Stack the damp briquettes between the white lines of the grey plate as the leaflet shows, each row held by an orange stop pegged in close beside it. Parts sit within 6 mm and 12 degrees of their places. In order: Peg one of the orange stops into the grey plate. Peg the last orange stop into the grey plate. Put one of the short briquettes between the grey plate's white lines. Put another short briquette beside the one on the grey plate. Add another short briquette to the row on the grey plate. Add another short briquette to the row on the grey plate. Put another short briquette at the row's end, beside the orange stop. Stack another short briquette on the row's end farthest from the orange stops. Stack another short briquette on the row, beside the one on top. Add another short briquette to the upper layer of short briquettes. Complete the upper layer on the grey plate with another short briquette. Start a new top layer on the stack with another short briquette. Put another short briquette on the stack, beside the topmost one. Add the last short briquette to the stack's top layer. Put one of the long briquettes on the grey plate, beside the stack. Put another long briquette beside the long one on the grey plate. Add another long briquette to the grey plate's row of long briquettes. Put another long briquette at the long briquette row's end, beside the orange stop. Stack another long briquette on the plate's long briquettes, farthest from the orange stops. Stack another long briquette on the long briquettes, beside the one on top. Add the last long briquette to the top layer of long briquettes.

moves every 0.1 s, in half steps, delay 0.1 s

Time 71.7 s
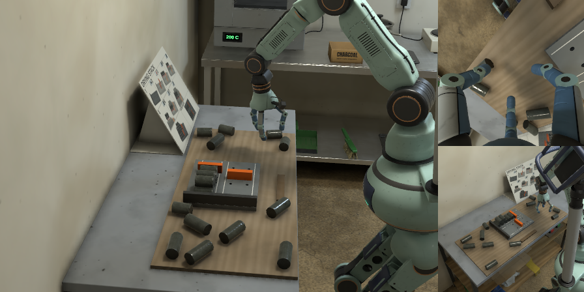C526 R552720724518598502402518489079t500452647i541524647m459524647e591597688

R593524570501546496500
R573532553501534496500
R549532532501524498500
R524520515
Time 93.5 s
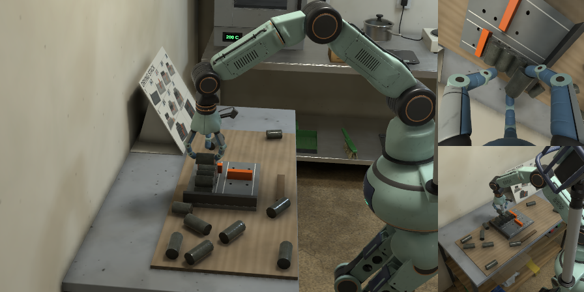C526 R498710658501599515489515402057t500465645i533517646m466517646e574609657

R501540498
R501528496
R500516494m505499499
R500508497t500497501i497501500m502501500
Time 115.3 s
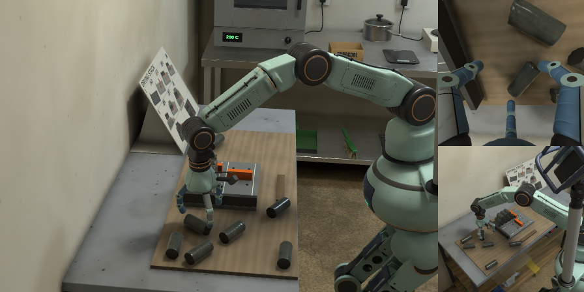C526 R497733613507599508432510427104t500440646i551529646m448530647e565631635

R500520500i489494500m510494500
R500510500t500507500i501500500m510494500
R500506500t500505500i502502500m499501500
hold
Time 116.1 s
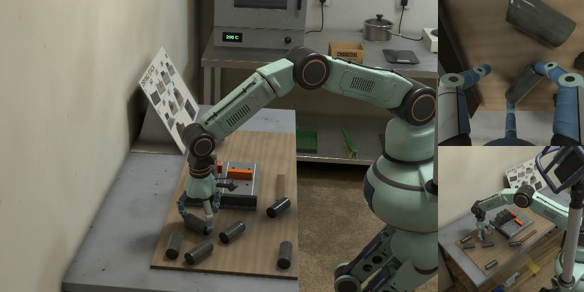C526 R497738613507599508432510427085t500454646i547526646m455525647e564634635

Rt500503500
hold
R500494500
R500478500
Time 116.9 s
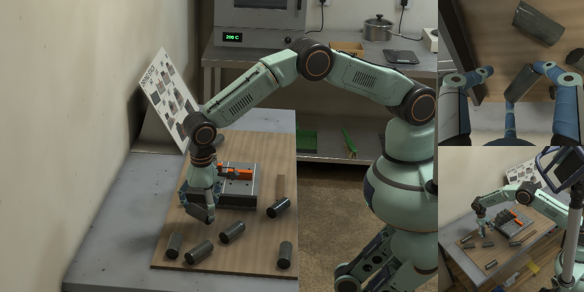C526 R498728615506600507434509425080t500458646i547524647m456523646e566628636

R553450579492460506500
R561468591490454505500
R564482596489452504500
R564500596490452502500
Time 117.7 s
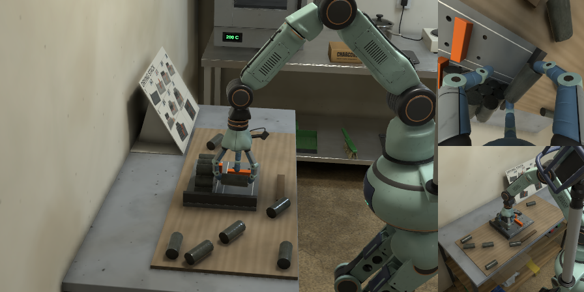C526 R521723648498600493487493401080t500458646i547524647m456522646e583599658

hold
hold
R500502497
R500518497500496500500
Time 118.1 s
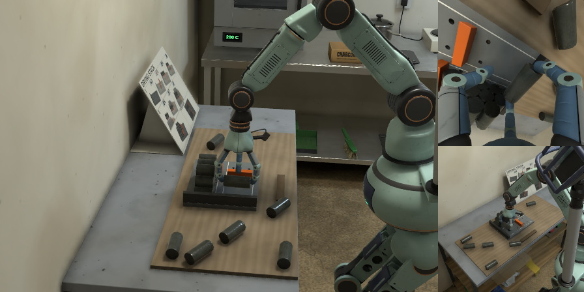C526 R522724650499600493489493401080t500458646i547524647m456522646e583600659

R498536499500494500500
R498544499500496500500
R498540499
R500528497
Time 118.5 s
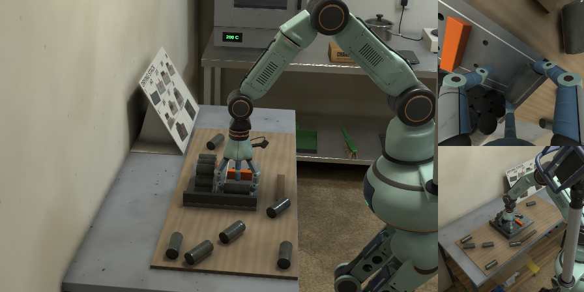C526 R522731649499600493492493401080t500458646i547524647m456522646e579603659

R501516496t500499500
R501508496t500495500i495501500m504501500
Rt500487501i502504501m497505501
R500502500t500483500i506506500m492508500
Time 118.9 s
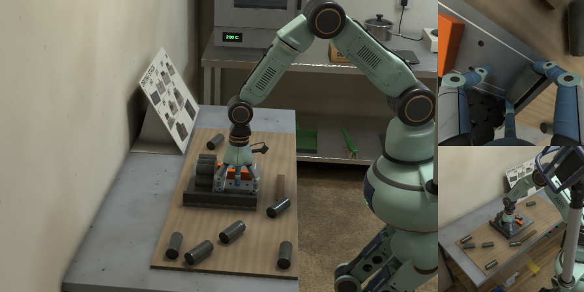C526 R522735648499600493492493401083t500454646i547524647m455523646e577606658

Rt500487500i506506500m492507500
hold
Ri502502500
R500496500
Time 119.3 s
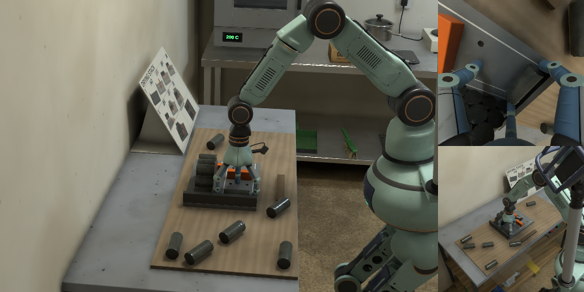C526 R522735648499600493492493401105t500439647i552530647m448530647e577606658

R500480500
R500464497501498498500t500499500
R496456478506486500500
R490454454511470502500
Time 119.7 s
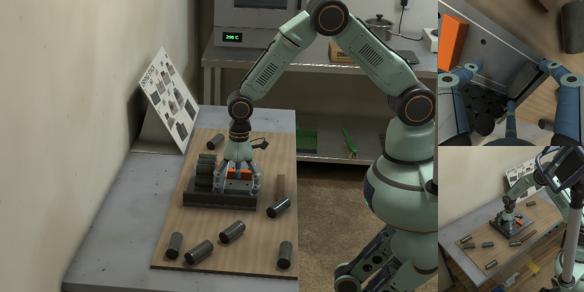C526 R522730648500600494494494400107t500439647i553531647m447531647e579604658

R485468423517454505500
R481484401520442507500
R479494391523434510500
R480498392522434514500
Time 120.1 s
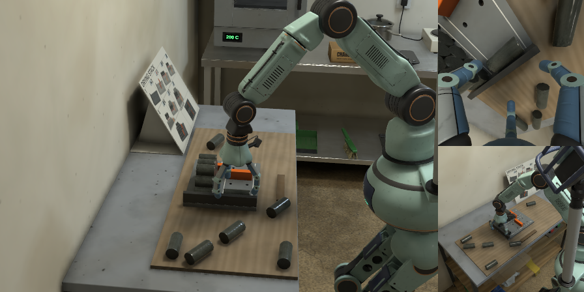C526 R518724633497600504525505403107t500438647i553531647m447531647e581603648

R482502394518434516500
R482506399517436517500
R486512419512448516500
R490514441505464512500
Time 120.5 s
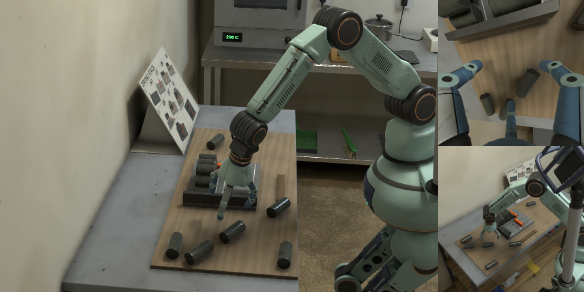C526 R513725609479597515569525432107t500438647i553531647m447531647e582607634

R495510469502480507500
hold
hold
hold
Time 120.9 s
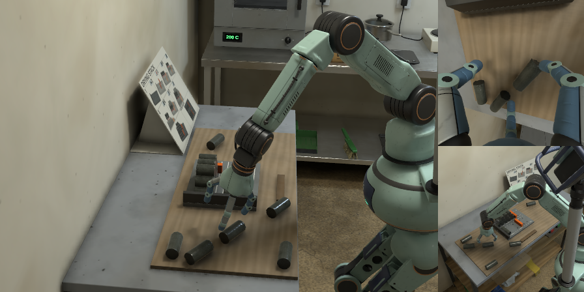C526 R512726603473595514576530442107t500438647i553531647m447531647e582608630

hold
hold
R500500503
hold
hold
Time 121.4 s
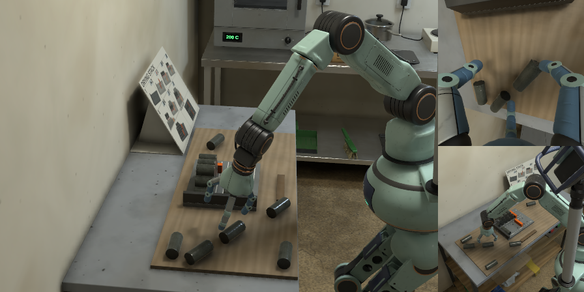C526 R512726603473595513576530442107t500438647i553531647m447531647e582608630

hold
R503516500500502500500
R506532500500504500500t500501500m501499500
R503540500t500505500i495497500m506496500
R500538500i497498500m504498500
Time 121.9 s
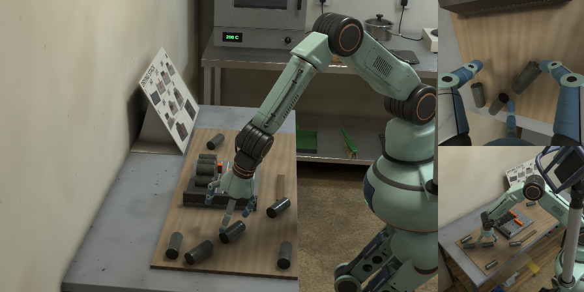C526 R513730604473595514575530440107t500438647i553531647m447531647e581610629

R500530500t500511500i491494500m511494500
R500518500t500509500i490494500m511494500
R500510500t500507500i490494500
R500506500t500505500i501502500m499501500
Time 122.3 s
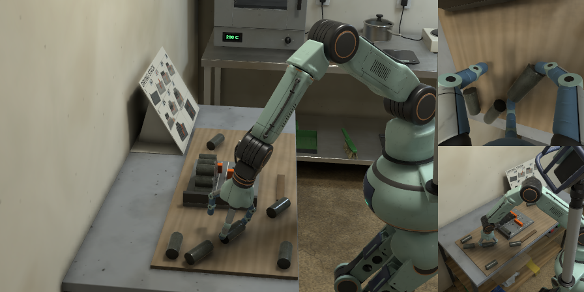C526 R513736603473595514575530440088t500449647i547526647m455525647e579614628

hold
Rt500500499i499501500m502501500
Rt500502500i493497500m507497500
Rt500504499i490495499m510495499
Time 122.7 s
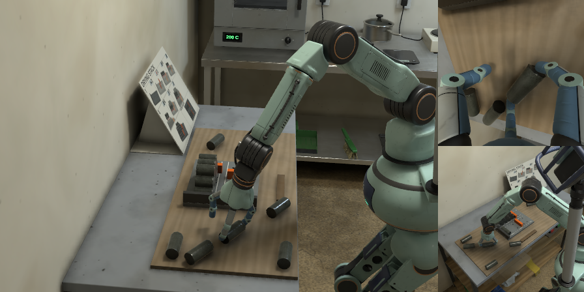C526 R513737603473595514575530440087t500453646i548527647m454526647e579614628

Rt500504500
R500500500
hold
hold
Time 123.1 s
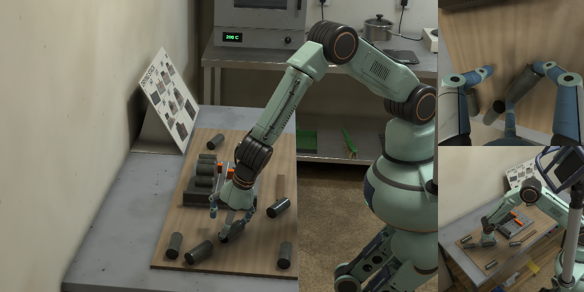C526 R513737603473595514575530440081t500457646i546524646m455523646e579614628

hold
R501498498
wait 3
R500480500
R500460503
R509442514500506500500
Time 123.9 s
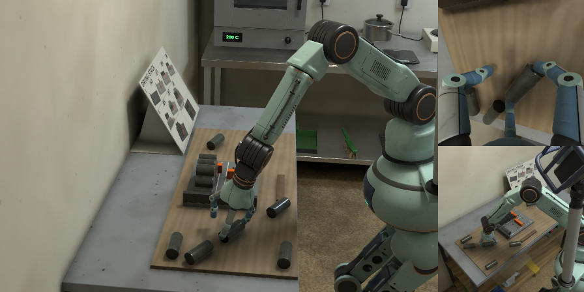C526 R513736603473595514575530440081t500457646i546524646m455522646e579613628

R518434531500516500500
R531440556500528500500
R541452581500540500500
R542466598500550500500
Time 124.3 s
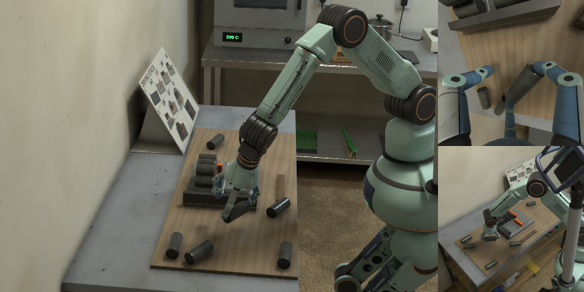C526 R517722610474595517567530432080t500457646i546524646m455522646e586603634

R537476607500556497500
R526486610500558497500
R515494614501562498500
R501504615501564498500
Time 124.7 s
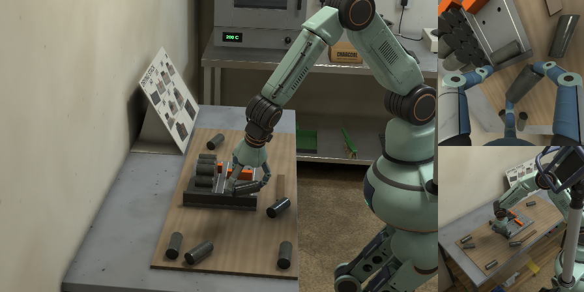C526 R524717629482595523541529413080t500457646i546524646m455522646e590596644

R490514606501560498500
R485524580501548498500
R485530551503530500500
R492522525502516501500
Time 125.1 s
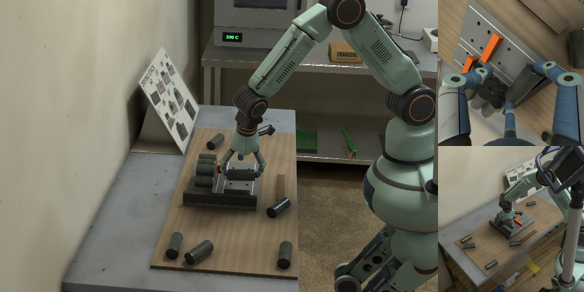C526 R524719654496596529496529404080t500457646i546524646m455522646e586598651

hold
hold
hold
hold
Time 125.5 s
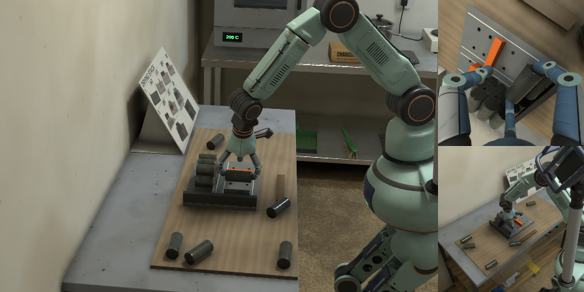C526 R523722657497595530489529405080t500457646i546524646m455522646e583600652

R500520500501500498500
R502538501
R500546500
R500540497
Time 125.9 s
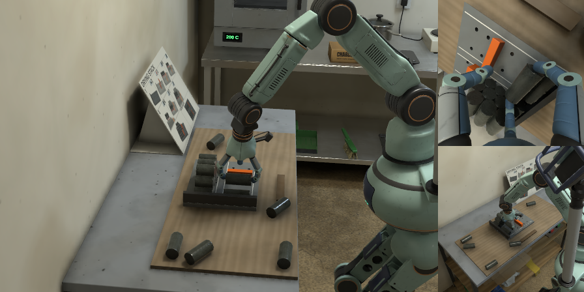C526 R523726657498595530489530405080t500457646i546524646m455522646e581602652

R501528493
R499516489
R499508492t500496500i495500500m504501500
R500504497t500488501i502504501m497505501
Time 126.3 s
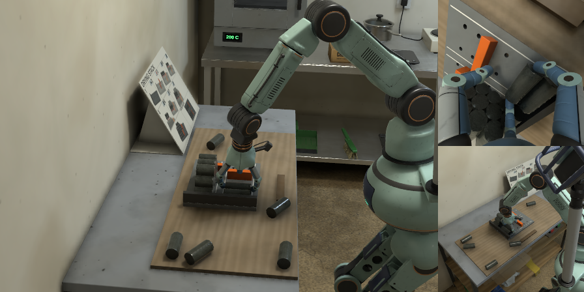C526 R523732657498595531489530405080t500457646i546524646m455522646e578606650

Rt500483500i506507500m492508500
Ri507507500m492508500
Rt500493500
Ri502502500
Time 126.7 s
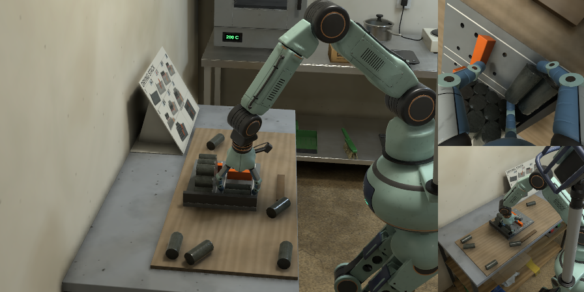C526 R523733656498595530489530405101t500441646i551529647m449529647e577606650

R500496500
R500482500
R498466499500496500500t500499500
R499458489501484498500
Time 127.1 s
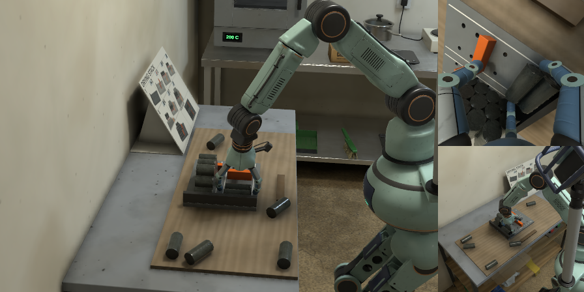C526 R523732656498595530489530405107t500439647i553531647m447531647e578605650

R503460476503470500500
R510474461504454501500
R522486450506438500500
R542496449507432501500
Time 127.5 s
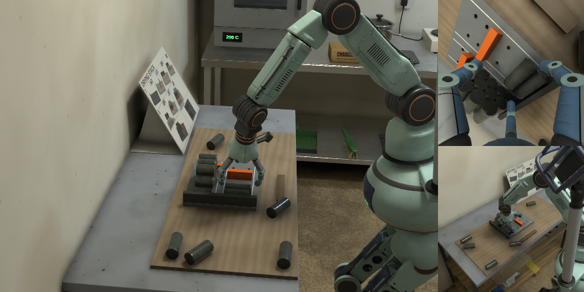C526 R524724651491595531509532406107t500438647i553531647m447531647e584600649

R559500451506430502500
R575502457505432504500
R585506460505436504500
R577510469503450503500
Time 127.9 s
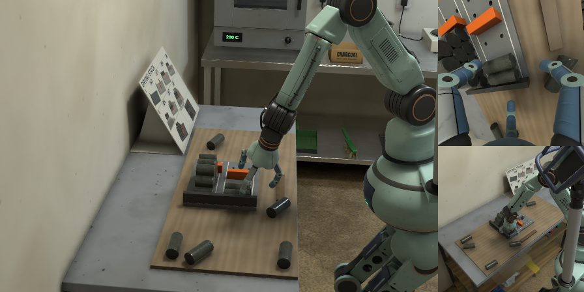C526 R535724641474593527554537424108t500438647i553531647m447531647e593593645

R557512481502466501500
R529510491500482500500
R510504498
hold
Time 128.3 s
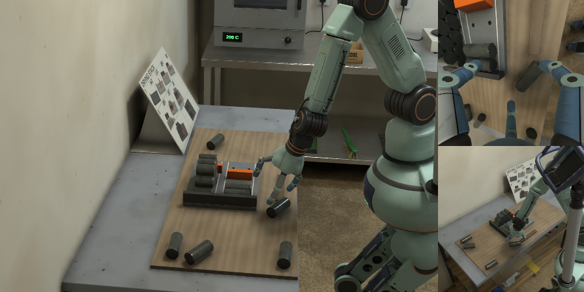C526 R547726636466592520571539442108t500438647i553531647m447531647e599590644

hold
R502516501
R503532503t500501500i500499500m501499500
R503540503t500505500i495496500m506496500
